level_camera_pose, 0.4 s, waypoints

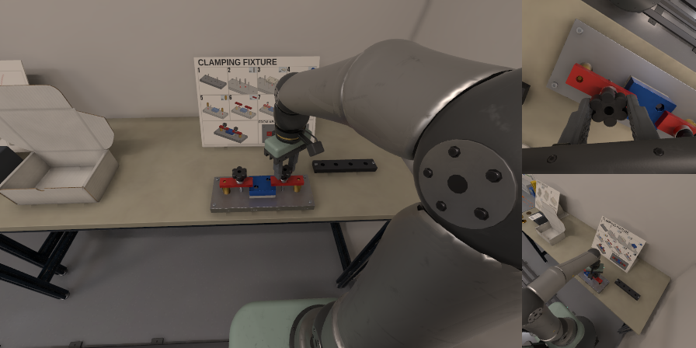R 65 438 402, 0 100 0, -80 0 -60, 39. Camera 547, 0 75 66, 100 0 0
R516609351500600500420500440039

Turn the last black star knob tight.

R516609351500600500419500441051
